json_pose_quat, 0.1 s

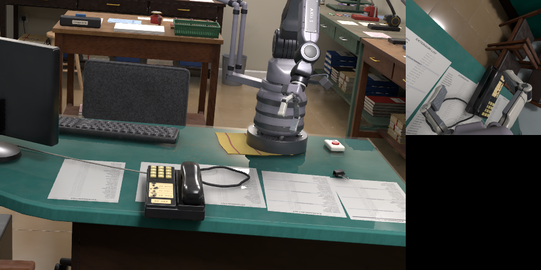R 419 296 991, 55 16 -82, 82 12 57, 92. Camera 1833 1189 1474, -73 -61 -30, -65 75 8
{"arm": {"position": [0.419, 0.296, 0.991], "rotation": [0.164, 0.614, 0.731, 0.249], "gripper": 0.092}}

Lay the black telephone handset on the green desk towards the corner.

{"arm": {"position": [0.468, 0.282, 0.978], "rotation": [0.095, 0.691, 0.660, 0.280]}}
